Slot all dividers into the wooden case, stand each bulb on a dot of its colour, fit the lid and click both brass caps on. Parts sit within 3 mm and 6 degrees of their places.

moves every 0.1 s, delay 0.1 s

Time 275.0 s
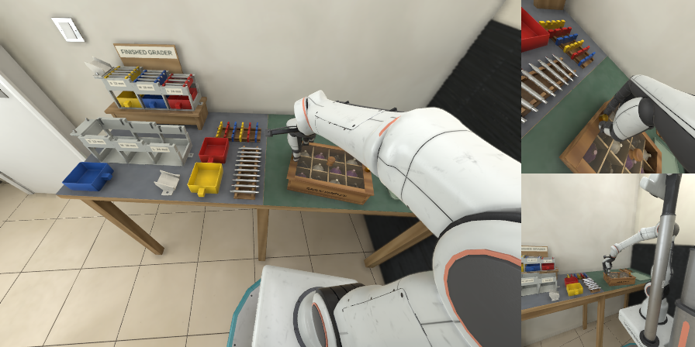C551 R530635383511599498499502600005t521548677i522587679m509562606r486557594l470556585e540535254

Rt501509497i502487496m500499495r500500496l501500496
Rt501510497i502487496r500500496
Ri502488497m500500495r499500496l501501496
Rm500500495r499500496l501501496
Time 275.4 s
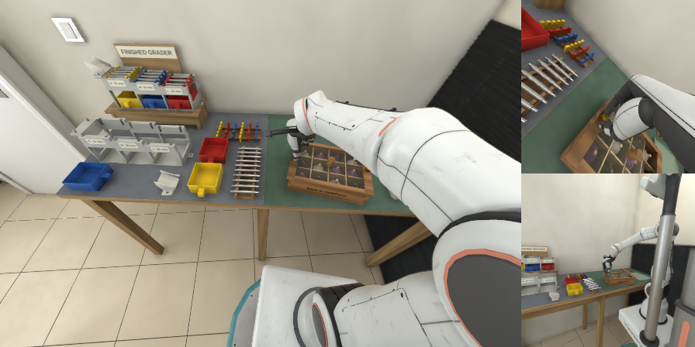C551 R530635383511599499499502600003t521549676i522585678m509561601r486557590l470556581e540535254

Rr500500496
Rm500500496r500501496l500501497
Rm500500496r500501496l500501497
hold
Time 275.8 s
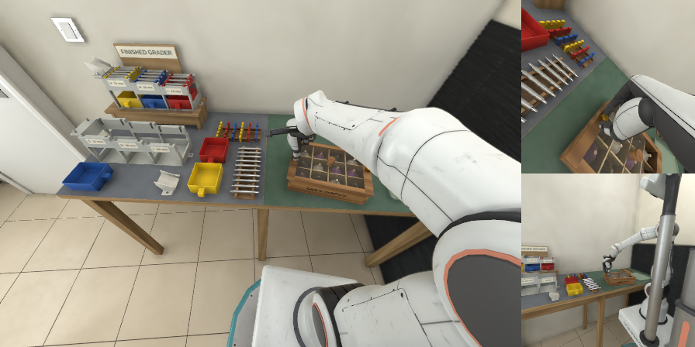C551 R530635383511599499499502600003t521549676i522584678m509562596r486558585l470557576e540535254

R501499499m500500496r500501496l500501497
R501498499
R500497499m500501497r499502498l500501498
R500498499
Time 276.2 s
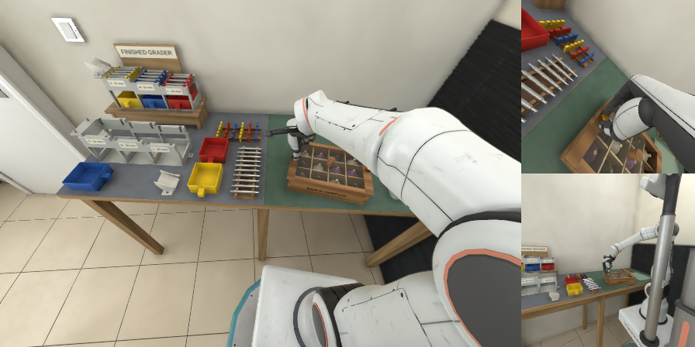C551 R530635383511599498499502600003t521548676i522584678m510562591r486559581l469559573e540535254

Rm500502498r499502499
hold
hold
R501498499
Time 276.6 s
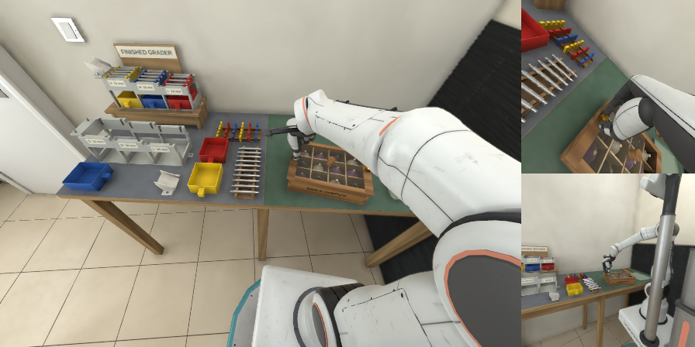C551 R530635383511599499499502600004t521548676i522584678m510564589r485560580l469559572e540535254

R501496499
hold
hold
R500499499
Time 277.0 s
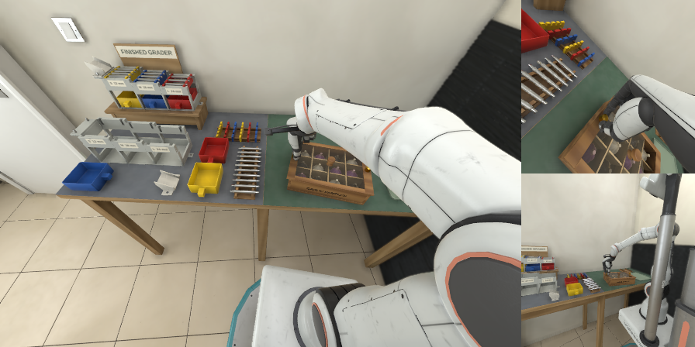C551 R531634383511599499499502600005t521548676i522584678m510564589r485560580l469559572e540535254

hold
hold
R500496499
R500493499
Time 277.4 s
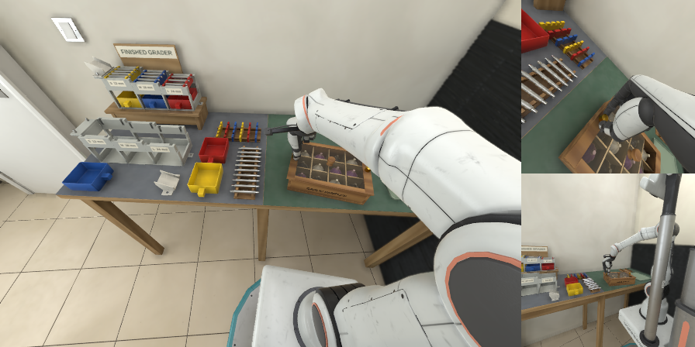C551 R530634383511599498499502600005t521548676i522584678m510564589r485560580l469559572e540535254

R501492499
R501493499
R501495499
hold
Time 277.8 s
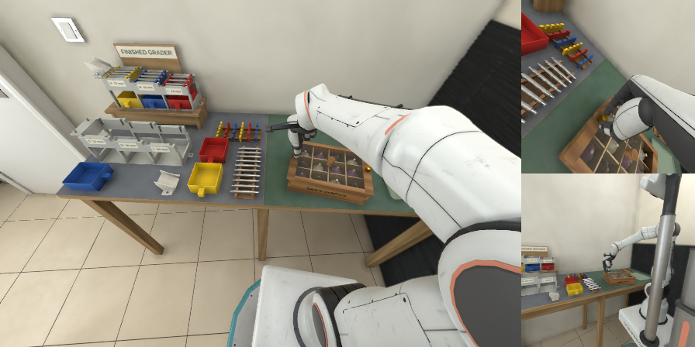C551 R530631383511599499499501600005t521548676i522584678m510564589r485560580l469559572e540535253

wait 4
R500500499
hold
hold
hold
Rt502510497r500501499
hold
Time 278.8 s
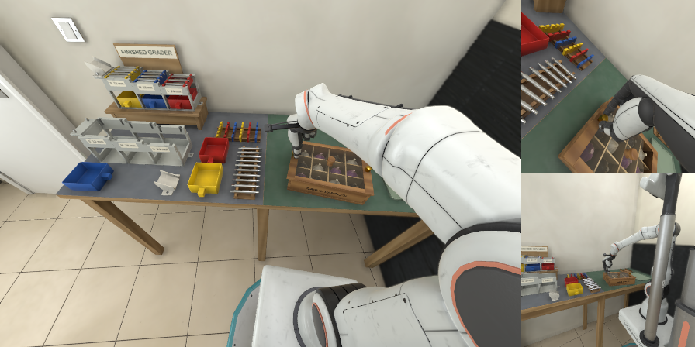C551 R530631383511599498499502600005t521548676i522584678m510564589r485560580l469559572e540535253

hold
hold
hold
R501502500
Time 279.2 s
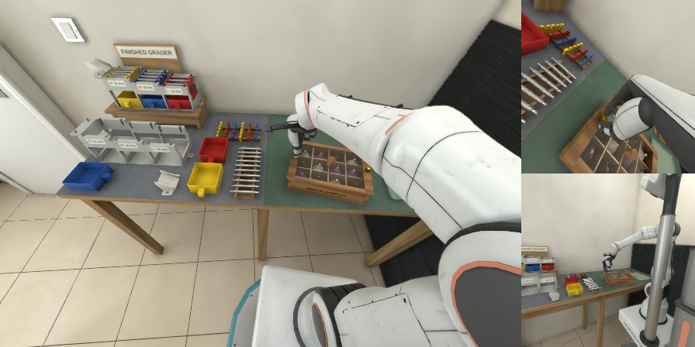C551 R530631383511599498499502600005t522548676i522584678m510564589r486561579l469559572e540535253

R501505501
R501505501
R501503500
R500502500
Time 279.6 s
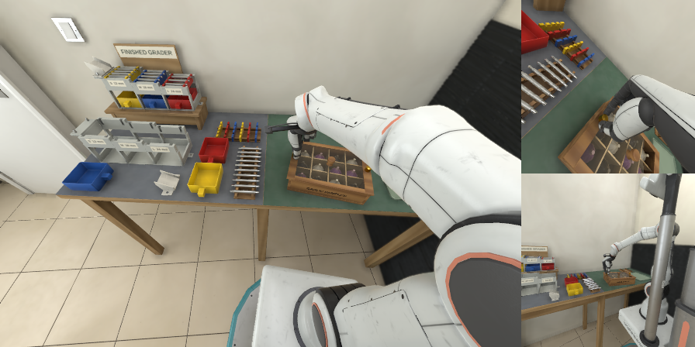C551 R531633383511599498499502600005t522548676i522584678m510564589r486561579l469559572e540535254

R500503500
R500504499
R501504499
hold
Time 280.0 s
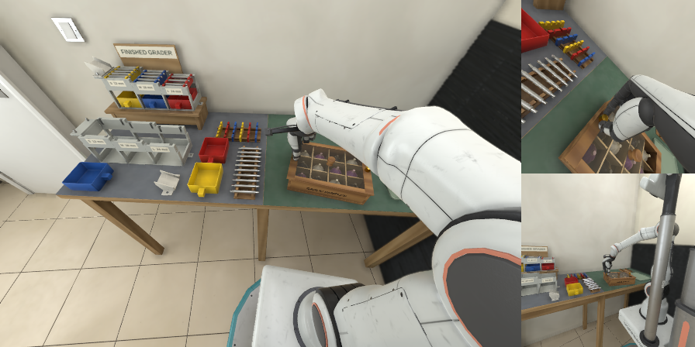C551 R530635384511599498499502600005t522548676i522584678m510564589r486561579l469559572e540535255

hold
R500500499
hold
hold
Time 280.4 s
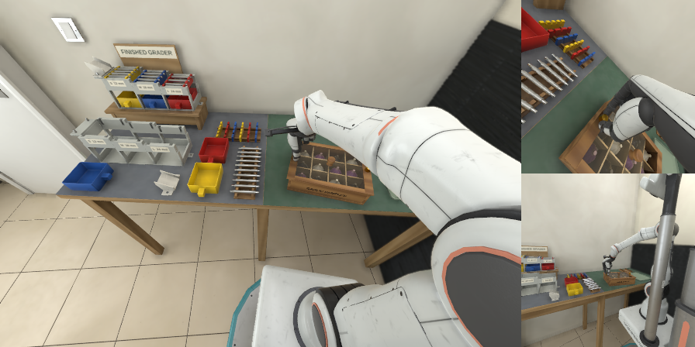C551 R530635384511599499499502600005t522548676i522584678m510564589r486561579l469559572e540535255

Rt501508498i501492498
Rt500503499i500497499
Rt500499500i500501500
Rt500499500i500501500
Rt500498500i500502500
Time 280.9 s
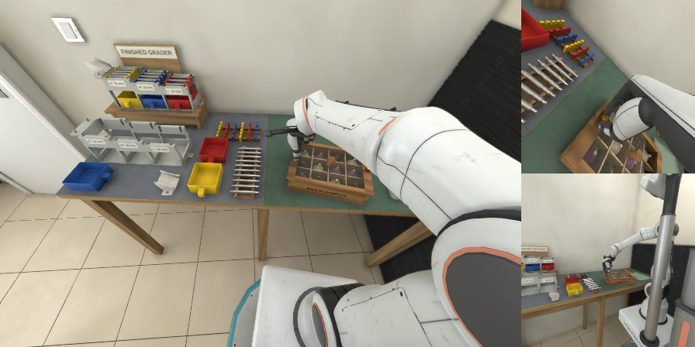C551 R530635384511599499499502600007t522547676i522585678m510564589r486561579l469559572e540535255

Rt500498500i500502500
Rt500494500i499507500m500499502r500499502l500499502
Rt500489500i499514499m500501505
Rt500491500i499515499m499500507r500497508l501497507
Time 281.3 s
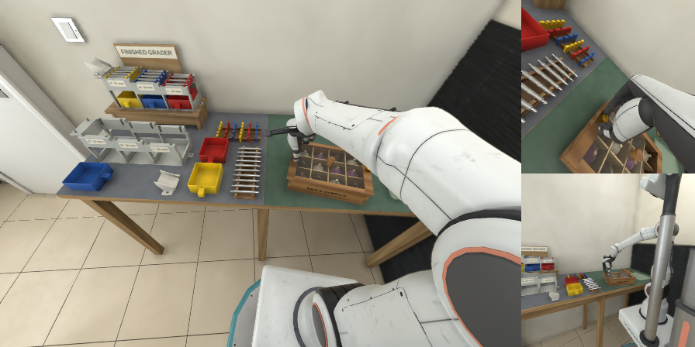C551 R530635383511599498499502600016t521540676i522592678m510564591r486560581l469558574e540535255

Rt500495500m500496508r500498506l501498505
R501498500i500501500m499498509l502497505
R501495500i500497501m500499508r500500503l501498504
R501491499500500501500i500496501m500502505r500500503
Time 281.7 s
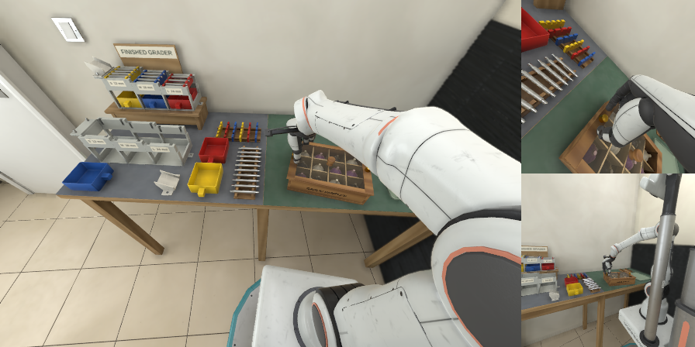C551 R531635384511599498499502600024t521535676i521601678m509561602r486558588l470554580e540535255

R502489499499501504500m500500503r500500503
R503488499498501507500r500500503l501501502
R503491500499500508500r500500503
R502494500499500506500l500501502
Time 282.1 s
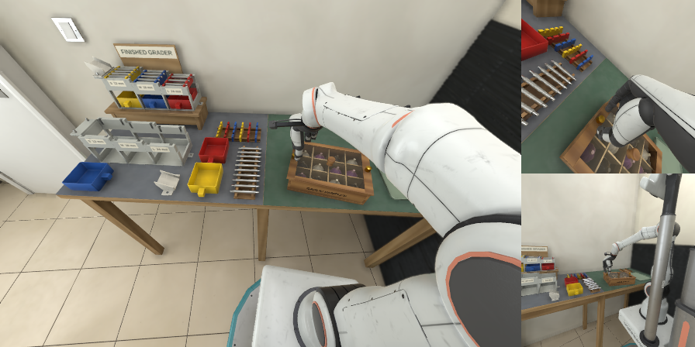C551 R531630383503600497500503600023t521535676i522598678m509561605r486558592l470555583e540535253

R501496500r500499502
R500498499500500501500
hold
Rt500502500i500496500
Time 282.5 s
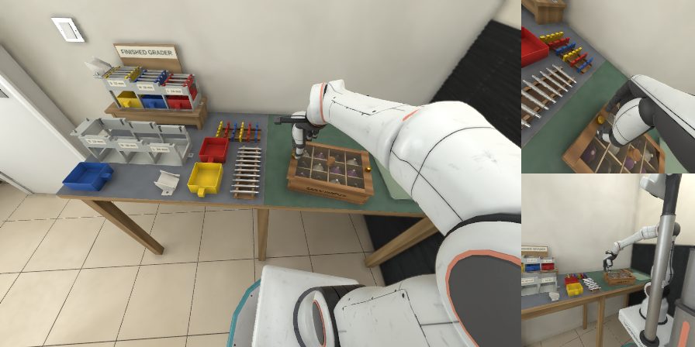C551 R531630383500600496500504600023t521535676i522598678m509561605r486557594l470555584e540535253

Rt500504500i500494500
Rt500504500i500494500
Rt500504500i500494499
Rt500504500i500494499
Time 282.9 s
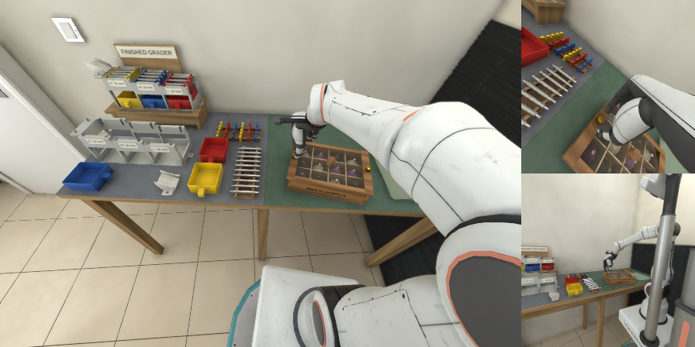C551 R531630383500600496500504600016t521539676i522592678m509561605r486557594l470555585e540535253

Rt500504500i500494500
Rt500504500
Rt500504500i500496500
Rt500504500i501494500
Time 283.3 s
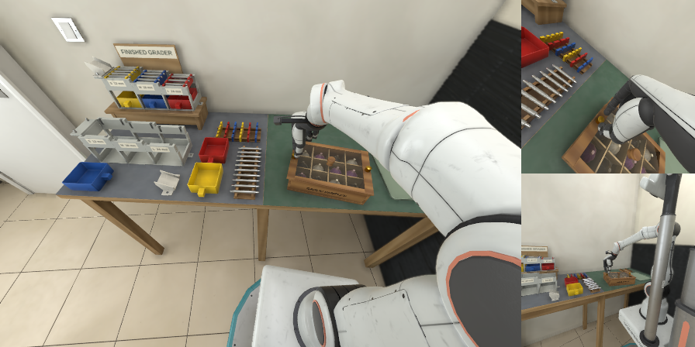C551 R531630383500600496500504600008t522544676i522586678m509561605r486557594l470555585e540535253

Rt500504500
Rt500504500i501495500
Rt499504500i500495500
Rt499504500i500495500
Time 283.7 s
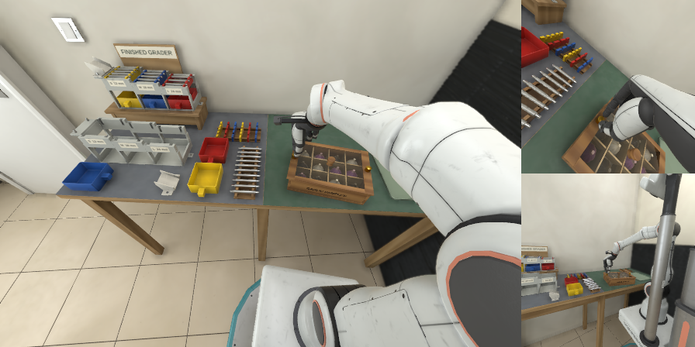C551 R531630383500600496500504600000t522549676i523579678m509561605r486557594l470555585e540535253

Rt499504500i500494500
Rt500504500
Rt500504500
Rt500505500
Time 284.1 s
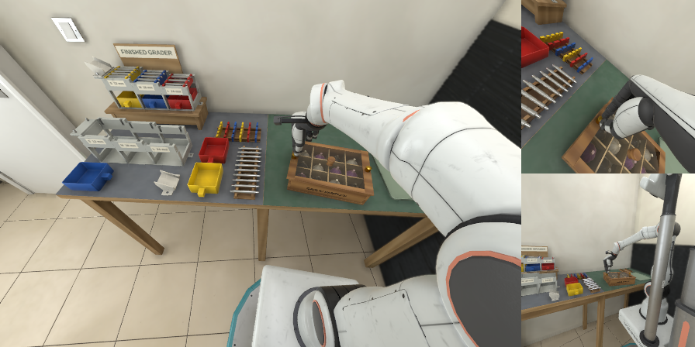C551 R531630383500600496500504600000t521554677i523574679m509561605r486557594l470555585e540535253

R501502500t500505500
R501505500t500501500i500498500
R500506499t501503499i501496499m500500499r500500498l501500499
R500505499m500500497r500501497l501501498
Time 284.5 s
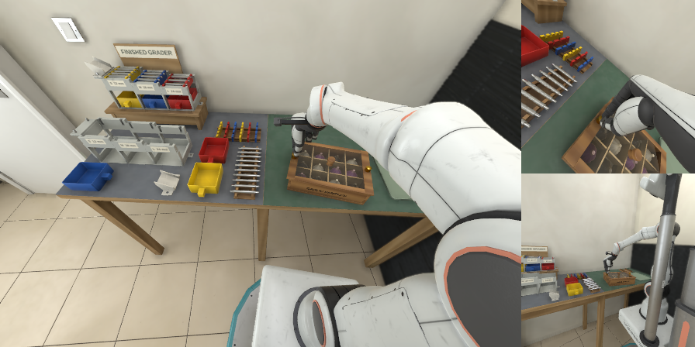C551 R531631384500600497500503600000t521556677i523574679m509561605r486557594l470555584e540535254

Rt501504499i501495499m500500496r500500496l501501497
Rm500500496r500500496l500501497
Rt501512496i502488496m500500496r500501497l500500497
Rt502522492i504478491m500500496r500501497l500501497
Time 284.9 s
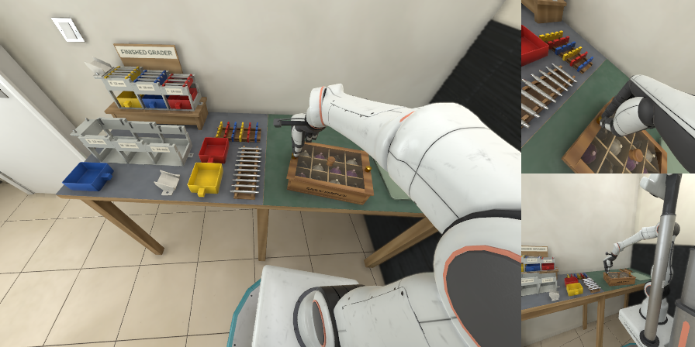C551 R531632384500600497500503600000t521556677i524573678m509562600r486557589l470556580e540535254

R500503498t503526489i505474488m500500496r500501496l501501497
R500505498m500500496r499501496l501501497
R500508498t502523491i502474489m500500496r499501496l500501497
R501510498t503518494i504478492m500501496r500501496l500501497
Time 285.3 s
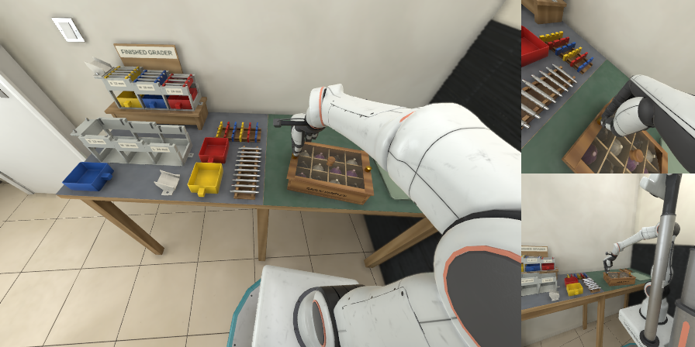C551 R530632384500600497500503600000t520558676i524572678m509562595r486559584l470558576e540535254

R502512498t502513496i503484494r500502498
R502513498t502512496i502488495m500501501r500501501l501499501
R501515497t501505499i499500500m500500505r500499504l501498504
R501517497t502512497i501491497m500499506r500498505
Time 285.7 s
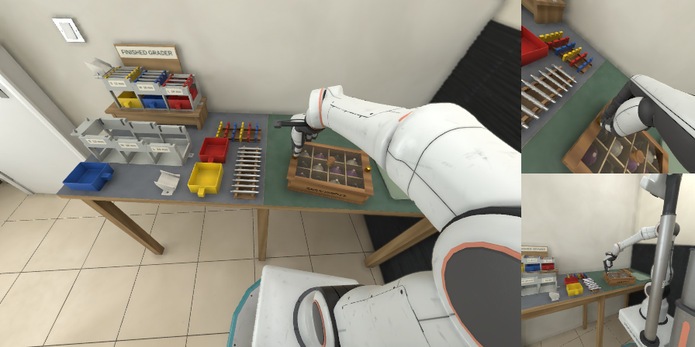C551 R530632385500600498500502600000t520554677i524569677m509563594r486559584l470557577e540535255

R501519496t502510497i501494498l500499503
R502519496t502510497i501494498m500500502
Rm500500501r500500501
Rm500500501l501500501
hold
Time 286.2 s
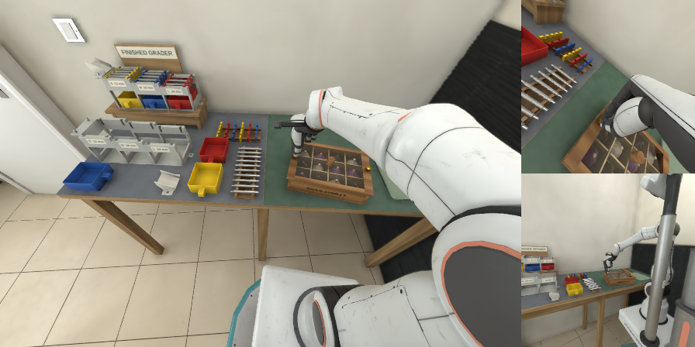C551 R530632385500600499500501600000t520553677i524569677m509562599r486558588l470556580e540535255

hold
R502515496
R502510496
R502506496
R502503496
R502502497
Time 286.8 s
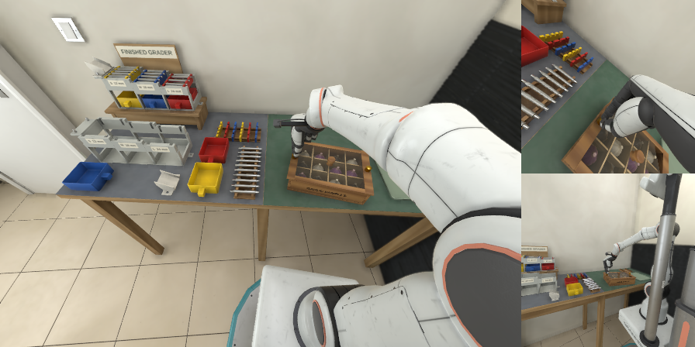C551 R530632384500600497500503600000t520554677i524571678m509562599r486558588l470556580e540535254

hold
hold
R501499498t502508498i501494498m500500501r500500501
R501496498t501506499i500499499m500500503r500500503l500500502
R501495498t501499499i499507500m500500505
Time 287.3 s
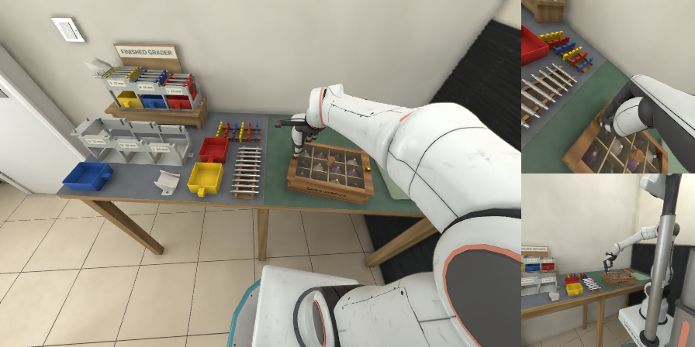C551 R531631384500600497500503600000t520554677i524571678m509562600r486558589l470556580e540535254

Rt501491499i498516501m500500505r500500503l500500503
Rt501485500i498520500r500500503
Rt500483500i498520500r500499502l500500502
Ri499513500r500499502
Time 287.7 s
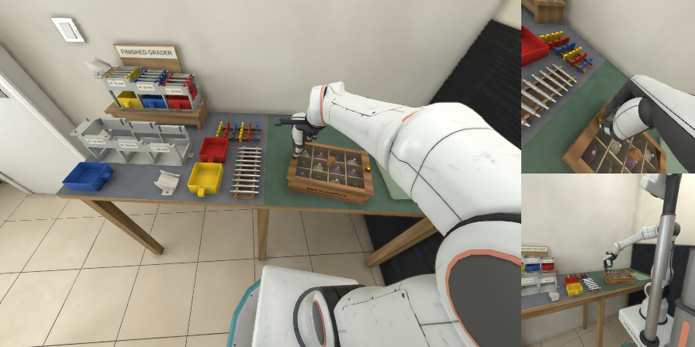C551 R531631383500600496500504600010t521544677i522588678m509562605r486558593l469556584e540535253

Rt500494500
hold
hold
hold
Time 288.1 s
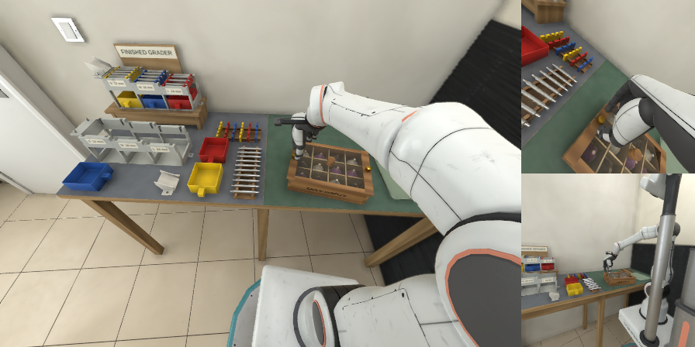C551 R531631383500600496500504600023t521535677i522597678m509562606r486557594l469556584e540535254

R500501500
R500505500500500497500
R499509499501500494500
R498511499502500492500
R499509499502499493500
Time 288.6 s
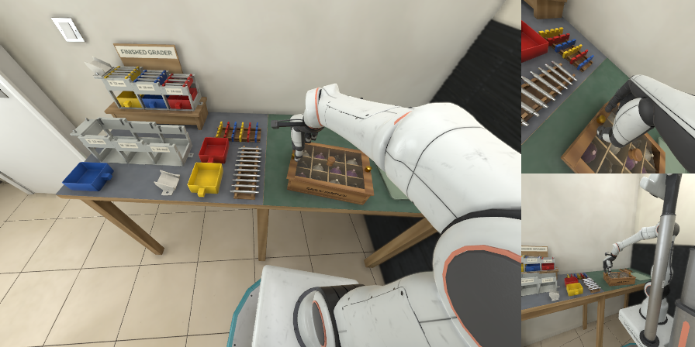C551 R530633383506600497500503600023t521535677i522597678m509562606r486557594l469556584e540535254

R499505499501499496500
hold
R500500500
Rt501504500i500497500
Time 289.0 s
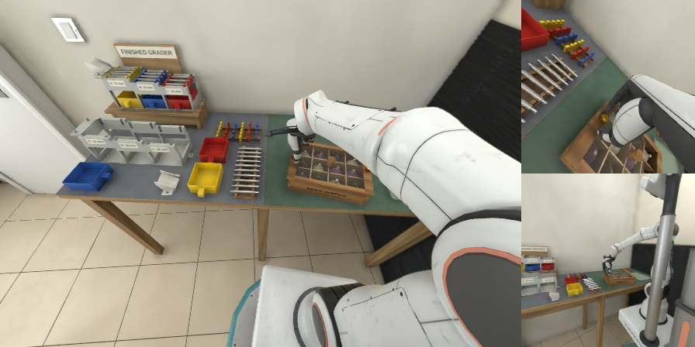C551 R530635383512599498499502600023t521535677i522597678m509562606r486557594l469556584e540535255

Rt501506500i500495500
Rt500505500
Rt500504500i500494500
R501500499t500504500i500494500
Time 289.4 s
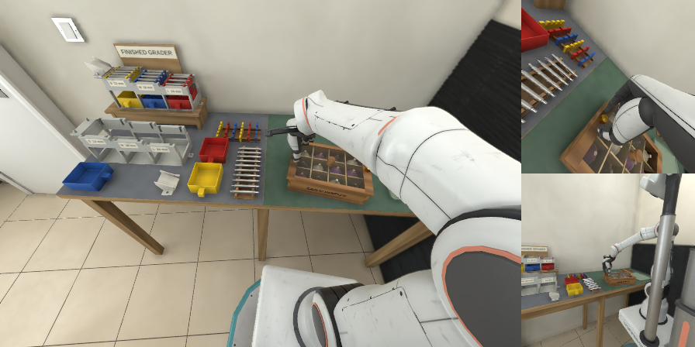C551 R530635384511599499499502600016t522540677i522593678m509562605r486557594l469556584e540535255

Rt500504500i500494500
Rt500504500i501493500
Rt500504500i501493500
Rt500504500i501493499
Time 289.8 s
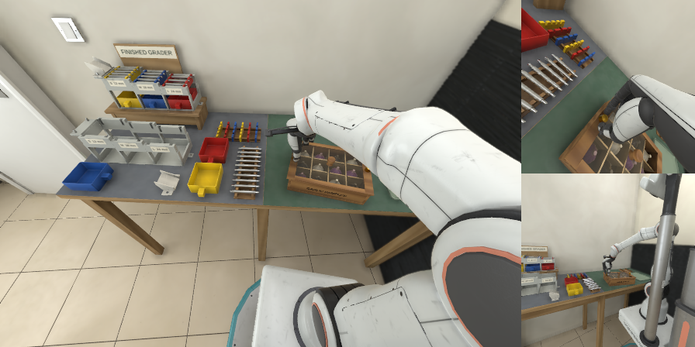C551 R531635384511599499499501600007t522545677i522586679m509562605r486557594l469556584e540535255

Rt500504500i500497499
Rt500503499i501494498m500500499r500500499
Rt500507498i501490497m500500496r500500496l501500497
Rt501510497i502486496m500499495l501501496
Rm500500495r500500496
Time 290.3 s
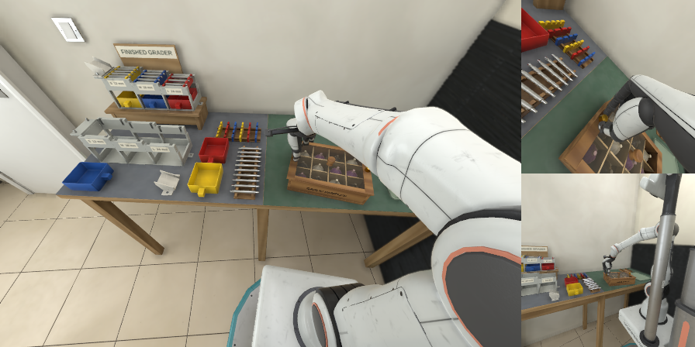C551 R530635384511599499499501600004t522547677i522584678m509562603r486557592l470556583e540535255

Rt501510497m500500495r500500496l501501496
Ri502488496m500500496r499500496
Rm500500496r499500496l500501497
Rm500500496r500501496l500501497
